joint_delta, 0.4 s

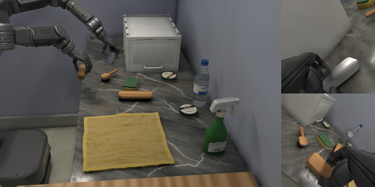R joints 119 52 -123 123 -119 61 -100, 510 -187 883, 0 0 -100, 100 -1 0, 29, tips 13 17 105, 17 59 105, 3 59 105, -11 58 102, -23 55 92. L joints 99 38 -122 83 71 -34 48, 643 194 783, 0 0 -100, -98 22 0, 31, tips 13 -10 91, 13 -69 91, 5 -37 62, -8 -33 56, -18 -33 50. Torso joints 597. Base. Camera 633 -1472 1530, 10 85 -52, 99 -10 2

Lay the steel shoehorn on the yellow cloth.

R500500500500500500500485t498523493i500487497m500495498r500497500l500499500 L473492501485473513522499t500500500i500500500m500500500r500500500l500500500 B500500500
